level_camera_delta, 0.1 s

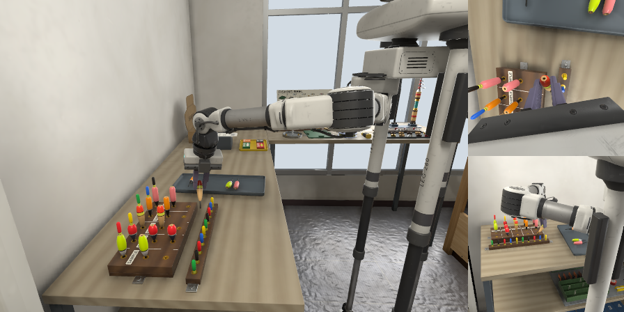R -117 359 781, -18 96 22, 96 13 25, 18. Base. Camera 457, -1 32 95, 100 2 0

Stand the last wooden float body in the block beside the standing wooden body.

R486492451519493504496 B500500500
